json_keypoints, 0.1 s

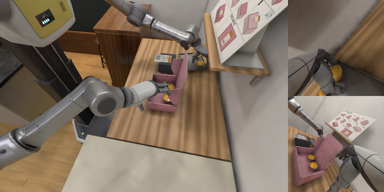R 581 -153 1037, 27 27 -93, 65 66 38, 104, tips 9 -10 133, 25 113 135, 6 113 135, -12 113 131. L 808 352 848, 5 10 -99, -98 18 -4, 75, tips 11 -5 134, 25 -97 135, 7 -97 135, -11 -97 132. Base. Camera 642 -453 1478, -18 56 -81, 96 27 -3
{"right": {"points": [549.3, -185.3, 1147.7, 541.0, -194.0, 1013.2, 621.3, -112.4, 1059.8], "thumb": [8.7, -10.3, 132.8], "index": [24.8, 112.6, 134.8], "middle": [6.2, 112.7, 135.1], "ring": [-11.5, 113.3, 131.5]}, "left": {"points": [801.4, 339.7, 967.5, 761.3, 360.1, 846.5, 854.7, 343.3, 850.0], "thumb": [11.2, -5.5, 134.0], "index": [24.8, -96.8, 135.2], "middle": [6.5, -96.5, 135.2], "ring": [-11.5, -97.0, 131.8]}, "base": [0.0, 0.0, 0.000]}

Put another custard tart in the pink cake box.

{"right": {"points": [549.2, -185.2, 1147.8, 540.9, -194.0, 1013.3, 621.3, -112.3, 1059.9], "thumb": [8.7, -10.1, 133.5], "index": [25.5, 112.3, 134.9]}, "left": {"points": [800.8, 340.4, 967.4, 761.3, 360.6, 846.4, 853.6, 344.1, 849.9], "thumb": [11.5, -6.9, 133.9], "index": [24.8, -94.9, 135.2], "middle": [6.5, -94.6, 135.2], "ring": [-11.4, -96.1, 131.8]}, "base": [0.1, 0.0, 0.000]}
